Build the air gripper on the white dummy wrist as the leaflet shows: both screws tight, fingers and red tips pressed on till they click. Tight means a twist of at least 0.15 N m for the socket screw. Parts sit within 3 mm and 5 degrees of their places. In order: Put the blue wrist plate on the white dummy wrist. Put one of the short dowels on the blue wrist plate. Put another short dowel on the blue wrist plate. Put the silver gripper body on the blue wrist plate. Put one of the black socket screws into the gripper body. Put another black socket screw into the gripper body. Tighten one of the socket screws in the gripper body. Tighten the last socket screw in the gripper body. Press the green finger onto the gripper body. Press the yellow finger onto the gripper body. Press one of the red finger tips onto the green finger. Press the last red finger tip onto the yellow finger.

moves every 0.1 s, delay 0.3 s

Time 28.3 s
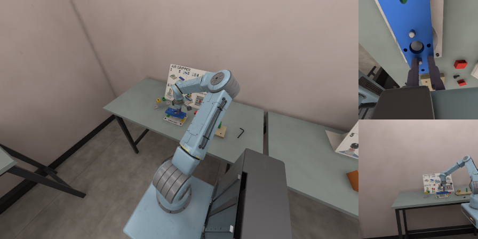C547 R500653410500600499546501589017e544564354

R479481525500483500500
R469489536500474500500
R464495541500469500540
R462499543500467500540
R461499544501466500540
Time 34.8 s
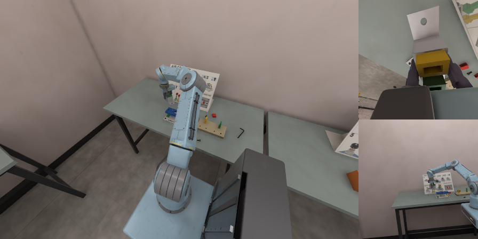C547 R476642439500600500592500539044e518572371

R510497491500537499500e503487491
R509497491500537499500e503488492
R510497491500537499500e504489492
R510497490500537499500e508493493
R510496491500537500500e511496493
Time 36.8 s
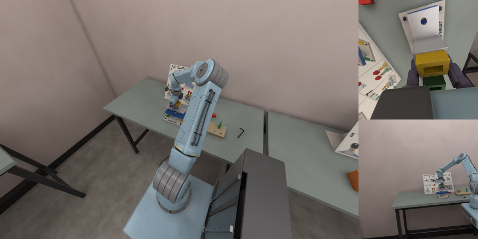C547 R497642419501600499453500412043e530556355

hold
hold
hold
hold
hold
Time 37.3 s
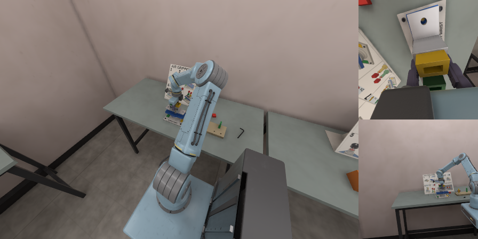C547 R497644419501600499453500412044e531556355

hold
hold
R500499499
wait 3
R500499500500500501500
R500501499501499501500
R500503499
R499503499500499501500
R500504500
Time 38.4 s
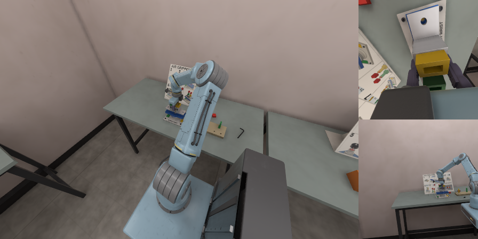C547 R497645419500600500454500411044e531556355

R500504500
R500504499
R500503499
R500503500
R500503500
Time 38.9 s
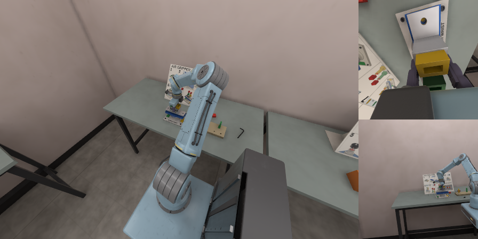C547 R497648419500600500455500411044e532558356

R500502500
hold
hold
R500500499
R500500499500500501514
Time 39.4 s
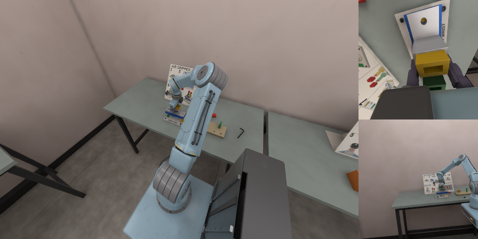C547 R497649419500600500455500411044e532559357

hold
hold
hold
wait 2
R500499501
R501497502
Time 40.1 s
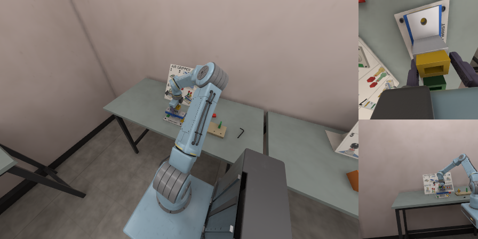C547 R497649419500600500455500411058e532559357

R501490502
R500482501
R500475500
R501473500
R506472500501496499500
R513475499502490498500
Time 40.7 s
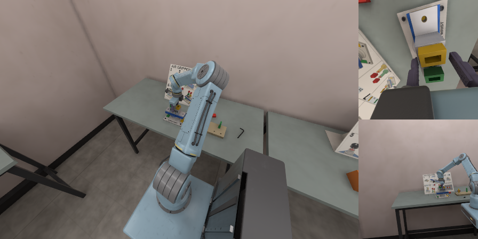C547 R497642419500600500455500411058e531556354

R526488498504481497500
R539504498505474496472
R543511498505470495500
R541511498504468494500
R539510497504467493500
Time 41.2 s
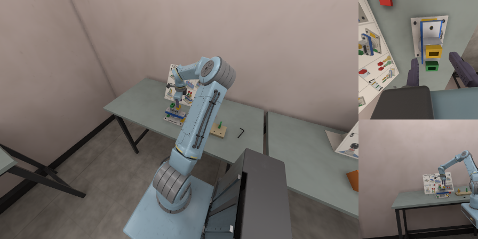C547 R508634419503600506480506402055e536551347

R538509498504467492500
R537509497504468491500
R538510498503468490500
R539513498503468489500
R539517498502469489500
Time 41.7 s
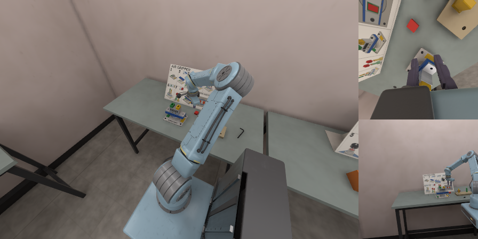C547 R530639417510598517541512410030e548553339

R533525497501473490500
R525530498501479491500
R516531500501487494500
R510527501501494498500
R505519502
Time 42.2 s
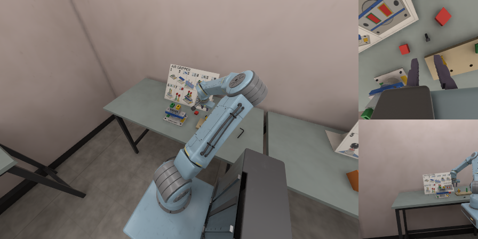C547 R548650416517595527582502443030e557558336

R503511501e506510504
R500506501e506509501
R501503501e506507500
Re503504500
hold
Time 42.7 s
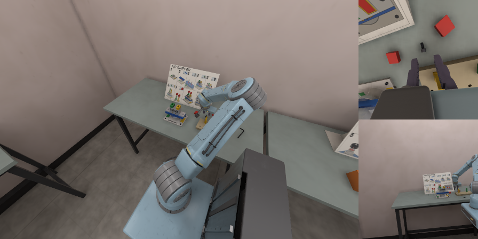C547 R551660417517594529585500448030e561565338

hold
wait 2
R501507501500496499500
R503514502500492499500
R503518502500494500500
R504518502
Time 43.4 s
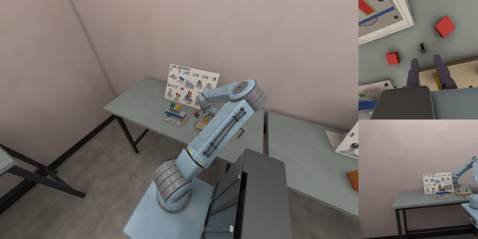C547 R552660417517594529585500448030e563566338

R503515502
R502511501
R502505500
hold
hold
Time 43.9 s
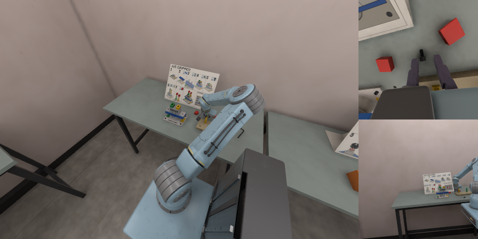C547 R553669418516594530589500454030e565572341

R500500500500500500470
hold
hold
hold
hold
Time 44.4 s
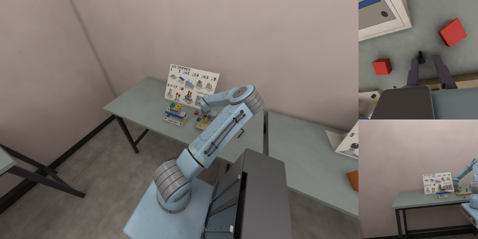C547 R554670418516594530589500454026e565573341

hold
hold
hold
R500489500
R499478500499500500500
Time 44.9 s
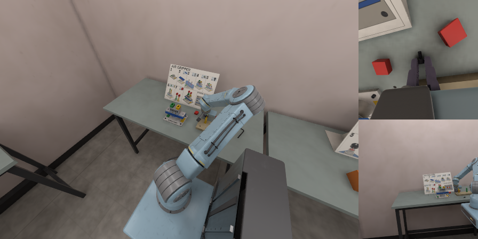C547 R554670418516594530589500454012e565573341

R492473497492500503500
R483475495483500508500
R471479492475499512500
R462484489470499515500
R459486489468499516500
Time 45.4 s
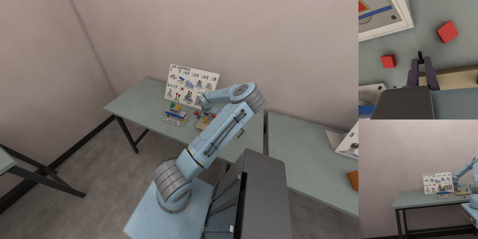C547 R552661417513597522589499454012e563568340

R461486489468499516500
R464486489468499516500
R464485489468500516500
R463485490469500515500
R462483490471499514500
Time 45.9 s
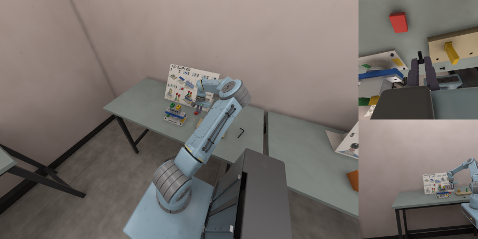C547 R532652411486594470589499455012e553575355

R462486492474499513500
R465492495479500510500
R474499498486500506500
R485505500494500503500
R494507501
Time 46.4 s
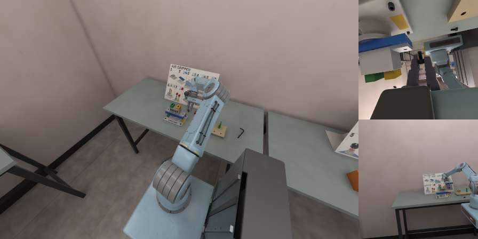C547 R513644407466561429590500456012e540586369

R498505501
hold
hold
hold
hold
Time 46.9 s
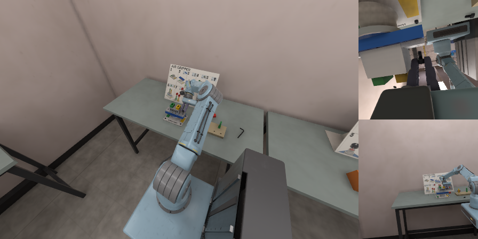C547 R507646407463553424590500456012e538589371

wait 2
R500501500500501500500
R500503500500502501500
R500505500501502501500
R500506501
R500505500
R500505500
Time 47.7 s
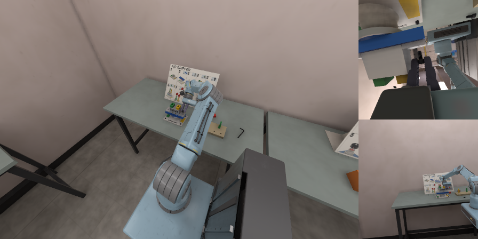C547 R507647407461553425589501455012e539590371

R500505500
R500505500
R500505500
R500505500
R500504500
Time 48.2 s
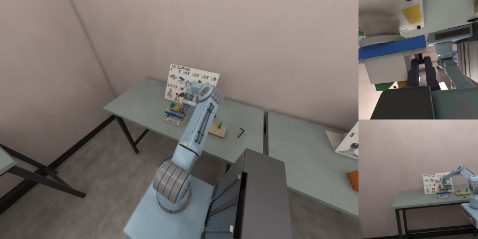C547 R507649407461554425589501454012e540592371

R500500500
hold
hold
hold
hold
hold
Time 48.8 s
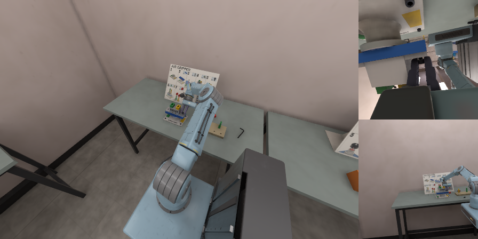C547 R507650407461554425589501454012e540592371

R500500500500500500510
R500500500500500500506
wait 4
R500499501
R499497502
R501490505
R504483507500501498500
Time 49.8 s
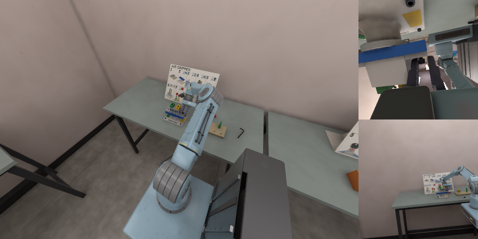C547 R507650407461554425589501454018e540592371

R508482503500503490500e501488495
R511484495500506482500e508481489
R512491485501509477500e513473482
R511498478502510474500
R511501476503511472512
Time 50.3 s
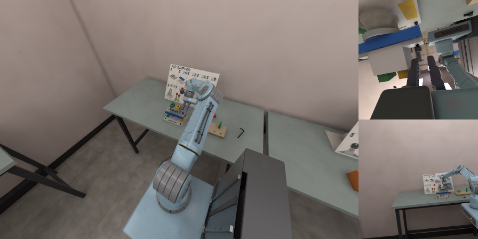C547 R510643408465559427586488450018e540587369

R512501475504514469500
R513501475506517467500
R513500475508518467500
R513500476509519468500
R513500476510520468500
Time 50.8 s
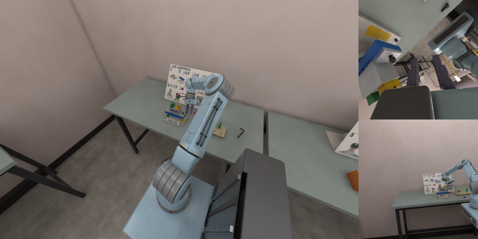C547 R516643395486577438554453430030e544568357

R513500476512521469500
R513500476514522470500
R513501476515521472500
R512505476516520474500
R511510478516519477500
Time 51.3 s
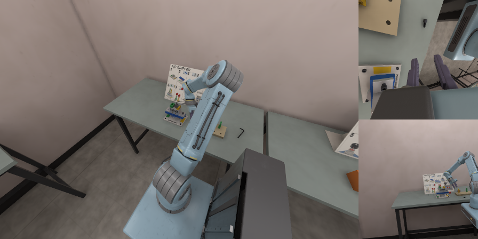C547 R523643382515588455494456411030e538550344

R510518481516518480500
R509524485514516483500
R507526488510510488500
R505524491505505495500e512515511
R504518494e518516508
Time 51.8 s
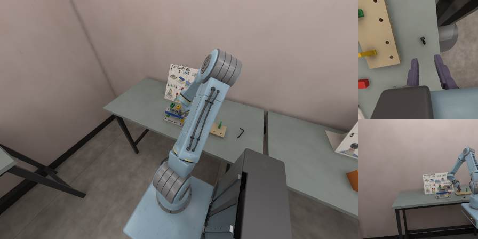C547 R529651371539588472451494413030e531543340

R504512497e514512505
R502506499e510508502
R501503500e508506501
Re505503500
hold
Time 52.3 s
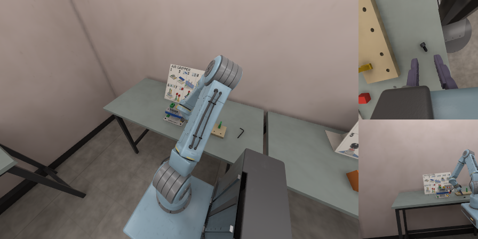C547 R531660368542587474447500415030e537549344

hold
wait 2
R506505495500500499500e510506499
R511512490e520513499
R512517490e524518501
R508517492e522519502
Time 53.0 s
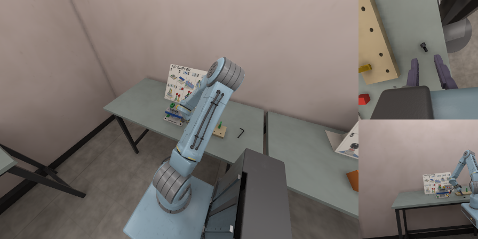C547 R532661368542587474448500415030e540550344

R504514495e517517503
R503510496e513514502
R501505498e510510500
R500502499e507507499
Re504503499
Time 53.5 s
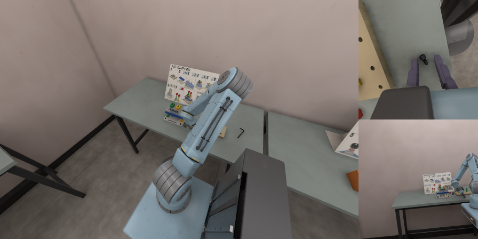C547 R536669364543586474447500415030e550559345

hold
hold
R500500500500500500470
hold
hold
hold
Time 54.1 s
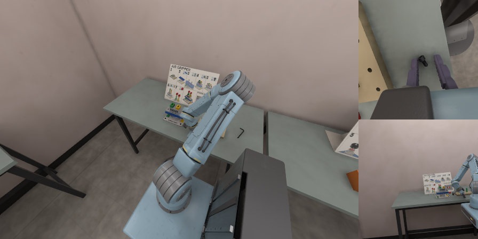C547 R536669363543587474447500415030e552561344

hold
hold
hold
hold
hold
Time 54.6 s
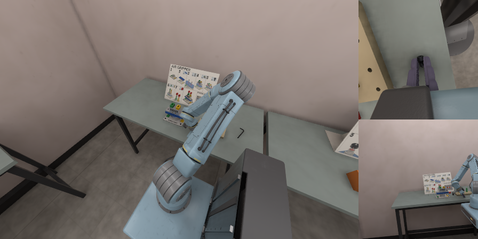C547 R536669364543587474447500415010e552561344

R501503499500500500500
hold
hold
R500501500e504503499
R500498501e506503497
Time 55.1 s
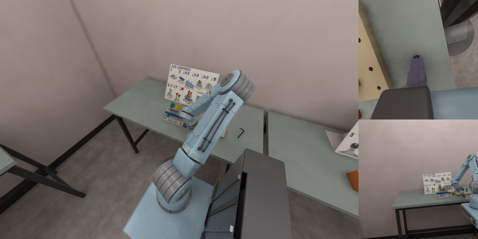C547 R536668364543586474447500415000e552560344

R500492500499498501500e508500492
R500487500498495502500e505494489
R499488500496488506500
R499494501495485508500
R500498500
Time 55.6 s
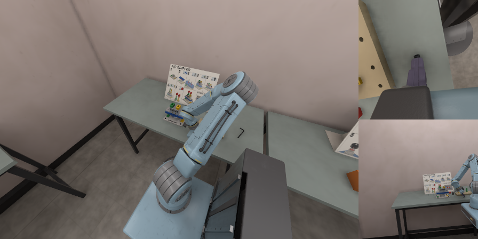C547 R536665364543587474450498413000e554560341

hold
hold
R501499499498493504530
R501498499495484507500
R501497498493477510500
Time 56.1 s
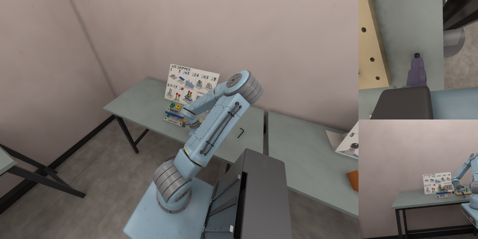C547 R536663364540588475462491408000e555558338

R501497499493472513500
R502497498493469514500
R501497498493468513500
R500497499493467513500
R500498499494468512500
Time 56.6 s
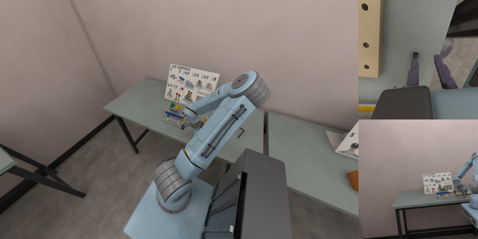C547 R537662363532593480508477403030e558556331

R501498499496467512500
R501498499496467512500
R501497499497466511500
R500497500498466510500
R500498499499467510500e503496486
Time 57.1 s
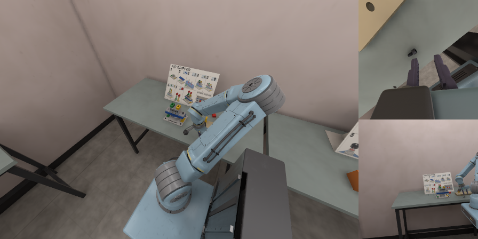C547 R537661362520597486568476430030e563555323

R500498499499466510500e498491488
R500497499500466509500e492487490
R501497499501466509500e493488489
R501497499502465509500e493488490
R501498499503466508500e495491490
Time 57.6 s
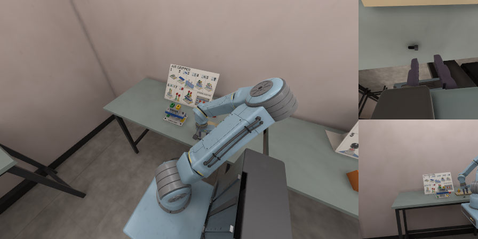C547 R537659362509599493599491486030e564552316

R500497499504466507500e496492490
R500497499505465507500e495492490
R501496499505465507500e495492490
R501497499506466506500e497494490
R502496498507467505500e499495489
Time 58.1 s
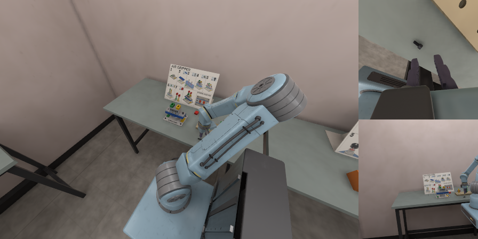C547 R537658361496600500587503549030e561547311

R502497498507469505500e501497489
R501501498506475504500e502500494
R500505499505483502500e502502499
R499508499503491501500e501502505
R499509500e499502508
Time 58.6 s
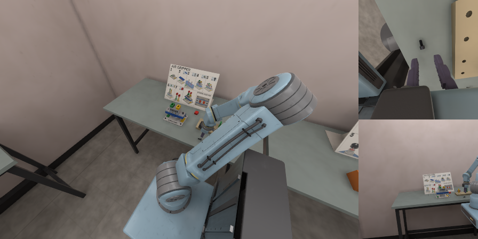C547 R538657360486599506546501589030e560545306

R500506500e499501507
R500503500e499500504
Re500500502
hold
hold
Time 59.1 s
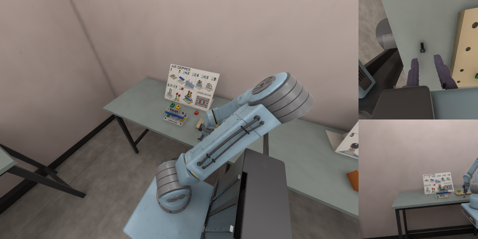C547 R538660360484598507539500592030e560546309

hold
hold
R499513501499504500500
R498524502499507501500e508516519
R498524504e512519516
R499517503e509514512
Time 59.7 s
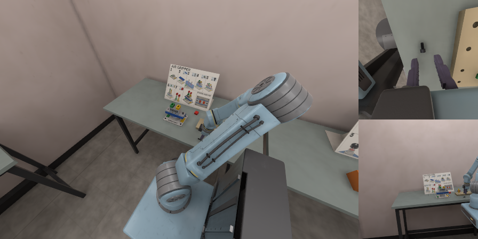C547 R538662361484599507541500591030e560547311

R500509502e503507508
R501503501e500502503
R500500500
hold
R500500500500500499470
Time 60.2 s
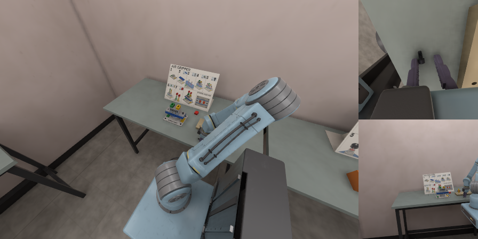C547 R538670362484598507545501589030e564552316

hold
R500500500500500500500
hold
hold
hold
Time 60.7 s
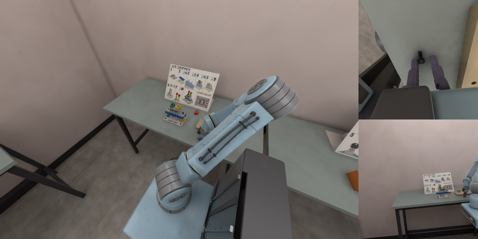C547 R537670362484599507545500589013e564552317

hold
hold
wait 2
R500488500
R500475500
R501460500500500499500e487477471
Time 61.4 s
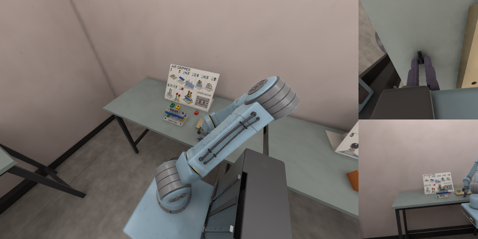C547 R537670362484598507545500589012e564552317

R501449501501499497500
R501440501502496492500
R501439502503493487500
R492446512503491483500
R481455522503490481500
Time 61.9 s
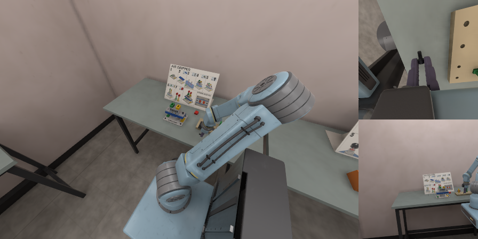C547 R538650362488599509544497590012e553538301

R473473529503490481500e458483518
R471490531502491482500e481497530
R472498532502491482500e495507538
R471499532501491481500e499512542
R471498531501491481500e498515547
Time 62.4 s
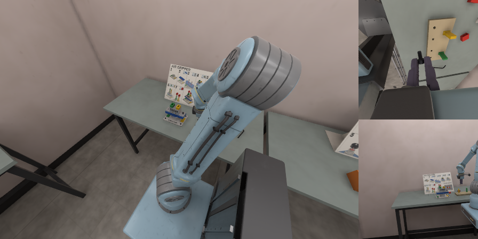C547 R529628372518597514524481595012e531527305

R471498531501492481500e495518551
R470498531500492480500e490522554
R469498532499492479500e483525555
R469498533498492479500e476527555
R466498535498492478500e468529554
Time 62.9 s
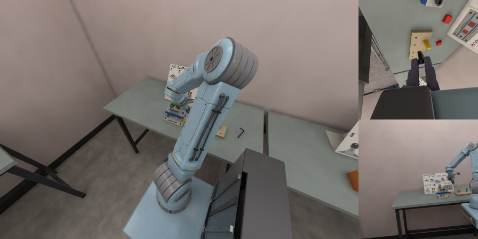C547 R513627389548585521502475597012e528535330

R463498537497493478500e460531551
R460497540497493477500e452533547
R458500541496494477500e445535543
R463514536496495479500e442536536
R473527526496496483500
